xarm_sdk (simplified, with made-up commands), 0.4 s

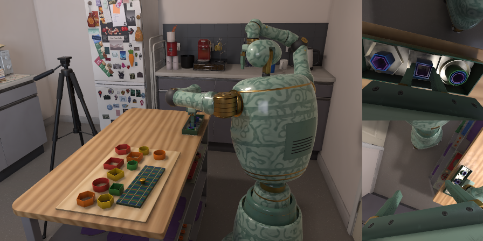R 387 -140 394, 0 0 -100, 0 100 0, 110. L 580 128 27, 0 0 -100, -75 66 0, 36. Base. Camera -877 953 695, 83 -42 -36, -46 -89 -2
right.set_servo_cartesian([387.0, -140.0, 394.2, 179.8, -0.2, -180.0])
right.set_gripper_position(850)
left.set_servo_cartesian([580.3, 127.8, 27.0, -180.0, 0.3, -131.1])
left.set_gripper_position(279)
base.move(0.0, 0.0, 0.0)

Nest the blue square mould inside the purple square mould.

right.set_servo_cartesian([387.4, -140.0, 394.0, 179.9, -0.2, -180.0])
left.set_servo_cartesian([579.9, 127.6, 26.4, -180.0, 0.3, -131.0])
left.set_gripper_position(395)
base.move(0.0, -0.1, 0.0)
